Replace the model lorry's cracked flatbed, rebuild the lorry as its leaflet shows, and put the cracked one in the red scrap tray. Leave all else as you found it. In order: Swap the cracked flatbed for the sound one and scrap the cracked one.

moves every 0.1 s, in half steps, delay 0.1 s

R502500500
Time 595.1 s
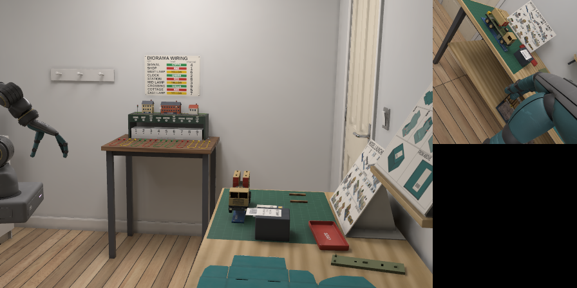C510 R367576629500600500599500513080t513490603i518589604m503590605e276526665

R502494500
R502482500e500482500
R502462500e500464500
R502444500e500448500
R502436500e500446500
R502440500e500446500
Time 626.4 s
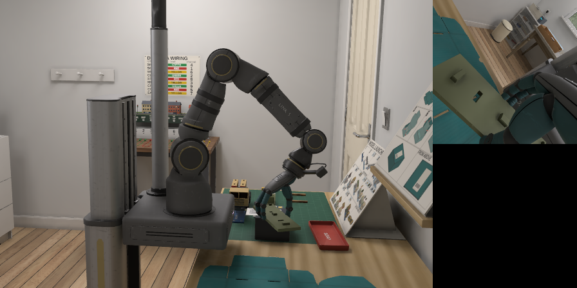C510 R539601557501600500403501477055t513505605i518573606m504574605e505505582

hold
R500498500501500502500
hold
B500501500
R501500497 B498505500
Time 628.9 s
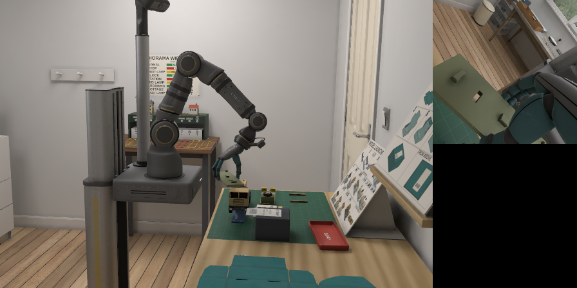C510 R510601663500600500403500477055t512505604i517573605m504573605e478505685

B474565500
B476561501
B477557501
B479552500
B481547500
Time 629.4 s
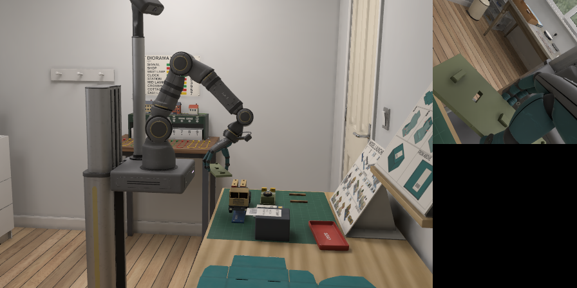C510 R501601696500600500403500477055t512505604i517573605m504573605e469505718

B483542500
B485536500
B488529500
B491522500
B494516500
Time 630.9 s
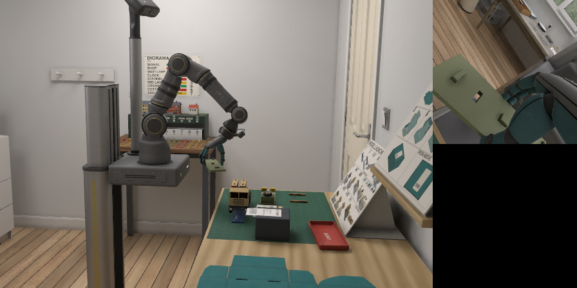C510 R499602716499600500402499482055t512505604i517573605m504573605e465506743

R602524454500536500500
R605524455499536498500t502515499m500496500
R588522462499530498500
R568516470499524498500
R540510482
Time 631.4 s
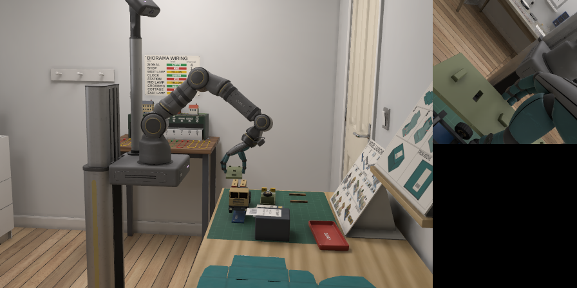C510 R520607707499600500400499507055t513505605i517573605m504574605e485520739

hold
hold
hold
R504526498
R507556497
R509578496
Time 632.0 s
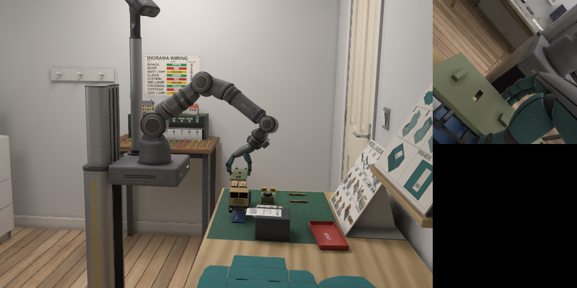C510 R524608706500600500401500511055t513505605i517573605m504574605e489525737

R509574496
R505550498
hold
hold
hold
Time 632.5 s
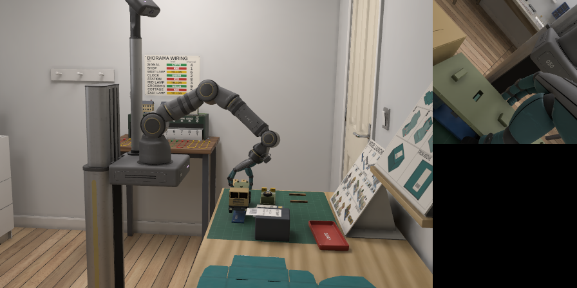C510 R525622705499600500401499511055t513505605i517573605m504574605e494533736

R498502496502498499500
R499506494502496499500
R499508494t500515499i500490500
R501506497
R500504500
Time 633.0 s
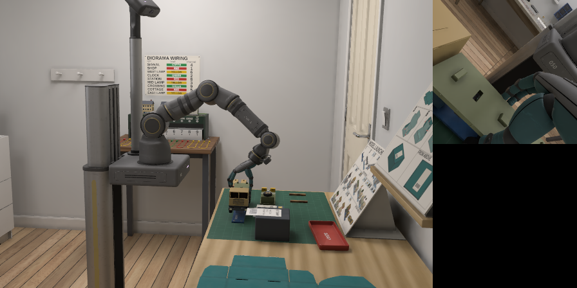C510 R525623705500600501400500509055t513506605i517573605m504574605e494533735

R500504500
R500506500
R500508500
R500510500
R500510500
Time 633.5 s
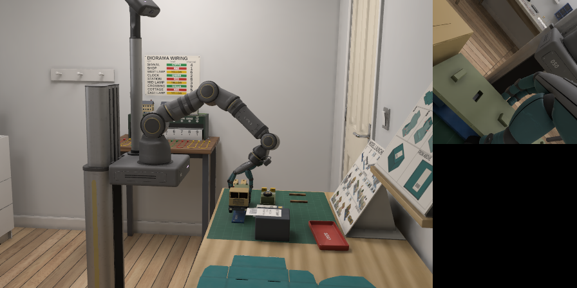C510 R525624705500600501400500509055t513506605i518573605m504574605e494534735

hold
hold
hold
hold
Rt500511500i500492500m500496500
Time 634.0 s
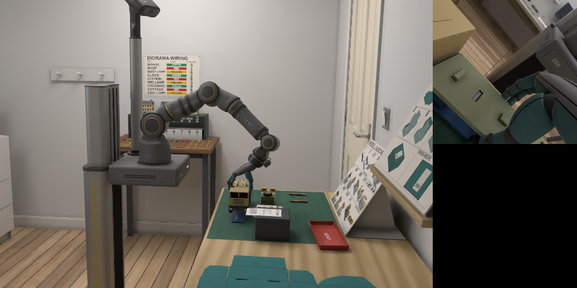C510 R525625705500600501400500509055t513506605i518573605m504574605e495535735

R499498498t500504500i500497500m500499500
Rt500499500i500501500m500501500
Rt500499500i500501500
R500498500t500498500i500502500m500502500
Rt500498500i500502500m500503500
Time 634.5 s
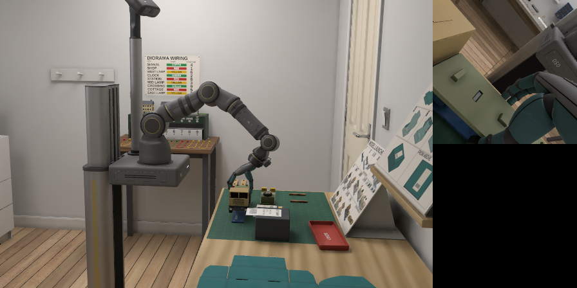C510 R525625705500600501400500509059t513504605i518575605m504575605e495534735

Rt500494500i500505500m500506500
Rt500495500m500504500
Rt500497500
hold
R500488500500498500500m499500500
R501466502
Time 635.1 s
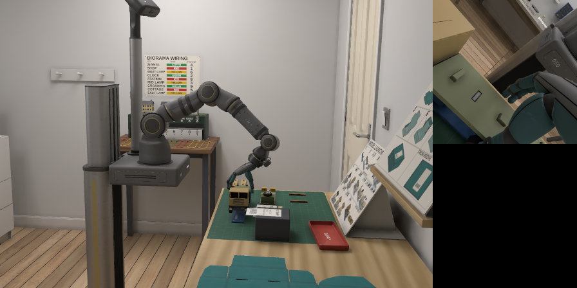C510 R525625705500600501400500509069t513498605i518580605m504580606e495534735

R505450511500490500500t500505500i500494500m500495500
R513450525500480500500t500511500i500489500m500489500
R522462539500468500500t500512500i500488500m500488500
R527478549500460500500t500511500i500488500m500488500
R529492555500456500500t500511500i500490500m500490500
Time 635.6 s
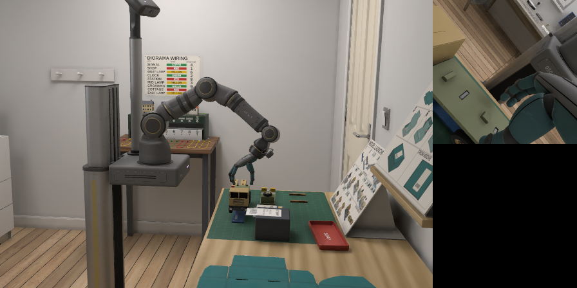C510 R527617708500600501400500499051t513507605i518570605m503571606e492530739

R531500559500456500500i500495500m500494500
R533504558500454500500t500503500i500497500m500496500
R530504557500454500500t500499500m500499500
R530504557500454500500t500503499i500495499m500497499
R531504559500454500500t500502500i500499500m500499500
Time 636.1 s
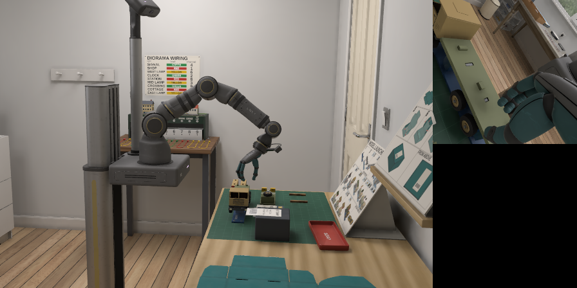C510 R534616721500600501406500466032t513516605i518561605m504561606e492529747

R533504558500454500500t500504499i500498499m500498499
R531504559500454500500t500501500i500502500m500501500
R530504557500454500500e498504525
R530504557500454500500
R530504557501454497500t500499500
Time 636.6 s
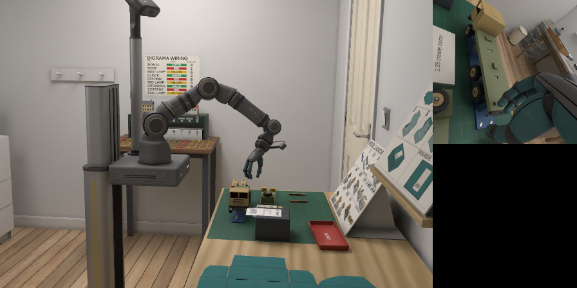C510 R540617733499600500423500436028t513519604i518560605m504560605e492530754

R530504557499454498500
R530504557499454498500
R530504557500454500500
R532504556502454499500
R532506556502454499500
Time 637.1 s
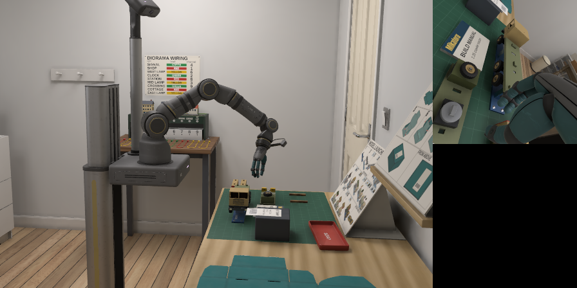C510 R547618746500600500450500414029t513518604i518560605m504560605e491532760

R530512557500456500500
R529520555499458498500
R523530547499464498500
R518542529502474499500
R509540516502484499500
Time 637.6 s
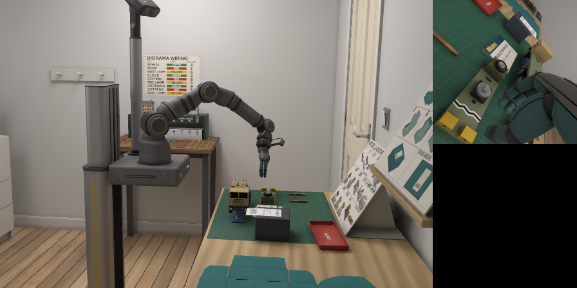C510 R553622758500600500480500402029t513518604i518560605m504560605e491535766

R504526505
hold
hold
R499500498
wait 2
R497524499
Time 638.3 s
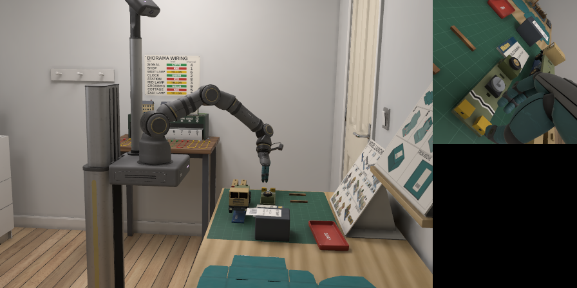C510 R555627761500600501487501401029t513518604i518560605m504560605e492538767

R497548499498500501500t500502500i500499500m500498500
R497560499t500504500i500493500m500495500
R499552498t500504500i500496500
R499532498t500504500i500496500m500495500
Rt500503500i500496500m500495500
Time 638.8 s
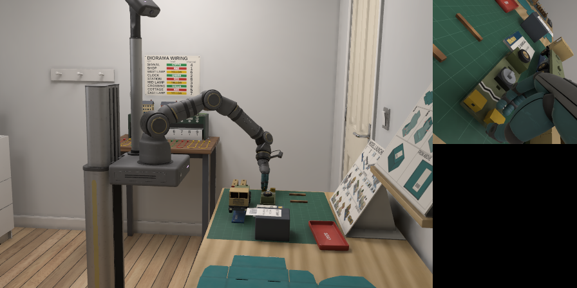C510 R554636761500600500487500401021t513522604i518556605m504556605e494543768

Rt500503500
Rt500503500i500496500m500495500
Rt500504500i500496500m500495500
Rt499499500i500496500m500499500
Rt500503499i500499499
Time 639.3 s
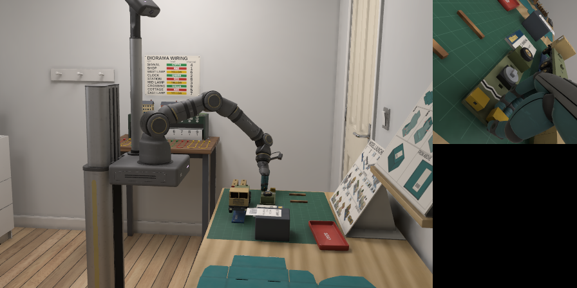C510 R554637761500600500487500401013t513525605i518551605m504550606e494544769

Rt500508498i500497499m500498499
Rt501512497i500496498m500497498
Ri500495498m500496498
Ri499493498m500495498
hold
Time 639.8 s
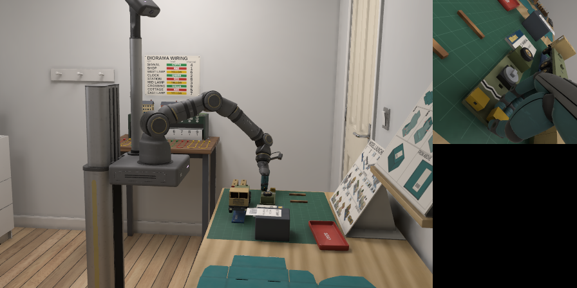C510 R554637761500600500487500401012t513526604i518551605m503550605e494544769

hold
R497484497i500494498
R491468491
R476452471
R456448450
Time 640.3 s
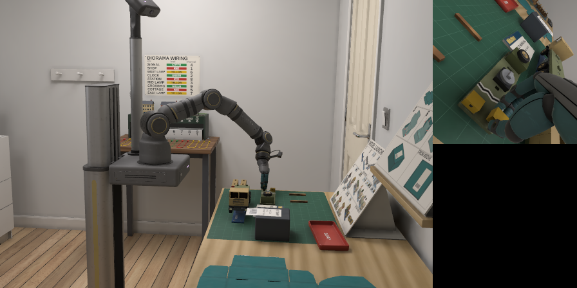C510 R554634760500600500487500401011t513526604i518550605m503550605e494542768

R435448428
R423450416500498500500
R417454408e446412458
R416456406
R416462406
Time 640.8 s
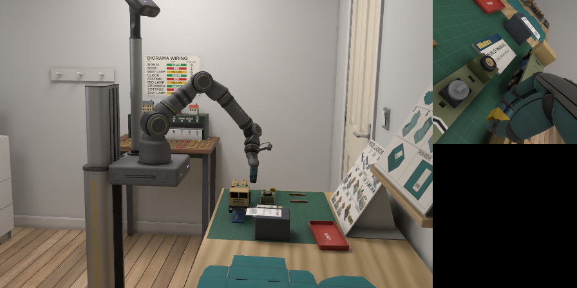C510 R539624744501600500488500401011t513526604i518550605m503550605e484524763

R420470411499498503500
R432484427
R451498445
R473504468
R489504485
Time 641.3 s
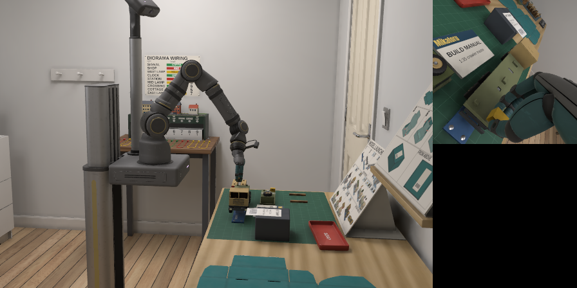C510 R525619728500600500489500401011t513526604i518550605m503550605e474513755

hold
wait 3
R501504497502496499500
R501506497505490498500
R501508497
R501506497
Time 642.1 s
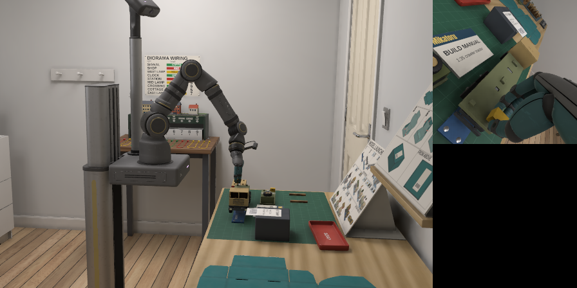C510 R524620727500600501491501400011t513526604i518550605m503550605e474512755

R501506497
R501508497
R501510497
R499512498
hold
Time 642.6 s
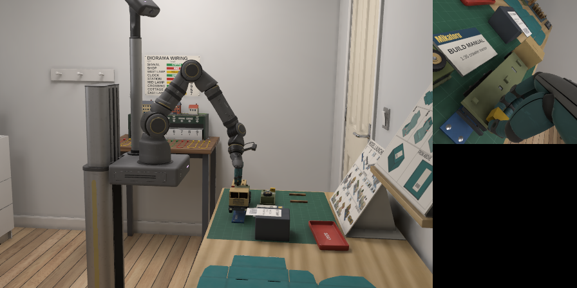C510 R524622727501600502494502400011t513526604i518550605m503550605e474513755

R500504500
hold
hold
Rt500505498i500497499m500498499
R501498497t500499500i500499500m500499500
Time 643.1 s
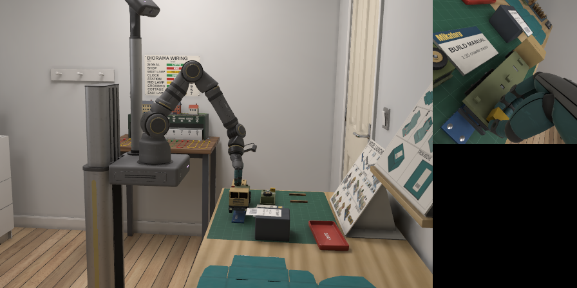C510 R524623727501600502494502400011t513526604i518550605m503550605e475513755

Ri500501500m500501500
Rt500499500i500502500m500502500
Rt500499500i500503500m500503500
R500500500t500498500i500503500m500503500
Rt500495500i500506500m500507500
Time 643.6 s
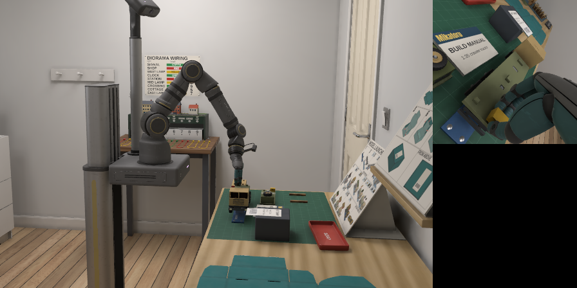C510 R524623727501600502494502400016t513523604i518552605m503552605e475513755

Rt500497500
hold
R501498497
R503480501
R510462507t500498500i500502500m500502500
